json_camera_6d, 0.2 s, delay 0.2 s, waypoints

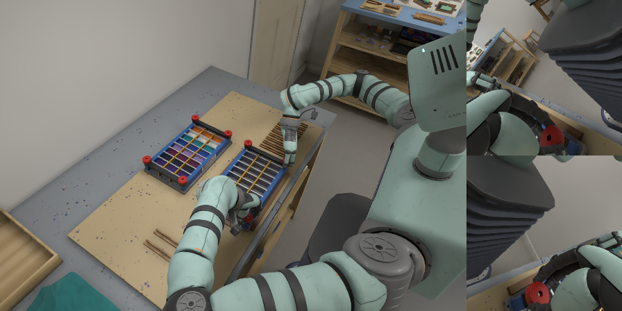R 179 15 966, -5 67 74, -14 73 -67, 19, tips 9 25 104, 21 56 105, 5 57 105. L 41 171 813, -5 67 74, -80 41 -43, 19, tips 16 -24 104, 19 -56 105, 4 -54 105. Base. Camera 784, 5 -68 -73
{"right": {"position": [0.179, 0.015, 0.966], "rotation": [0.989, 0.136, -0.060, -0.141, 0.726, -0.673], "gripper": 0.019, "thumb": [0.009, 0.025, 0.104], "index": [0.021, 0.056, 0.105], "middle": [0.005, 0.057, 0.105]}, "left": {"position": [0.041, 0.171, 0.813], "rotation": [0.592, 0.615, -0.521, -0.804, 0.412, -0.428], "gripper": 0.019, "thumb": [0.016, -0.024, 0.104], "index": [0.019, -0.056, 0.105], "middle": [0.004, -0.054, 0.105]}, "base": [0.000, 0.000, 0.000]}

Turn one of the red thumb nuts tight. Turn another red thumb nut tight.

{"right": {"position": [0.178, 0.015, 0.967], "rotation": [0.952, 0.253, -0.175, -0.304, 0.691, -0.655], "gripper": 0.005, "thumb": [0.017, 0.050, 0.094], "index": [0.018, 0.045, 0.101], "middle": [0.004, 0.043, 0.099]}, "left": {"position": [0.042, 0.172, 0.812], "rotation": [0.447, 0.676, -0.586, -0.893, 0.297, -0.338], "gripper": 0.005, "thumb": [0.013, -0.049, 0.094], "index": [0.018, -0.043, 0.102], "middle": [0.004, -0.043, 0.100]}, "base": [0.000, 0.000, 0.000]}
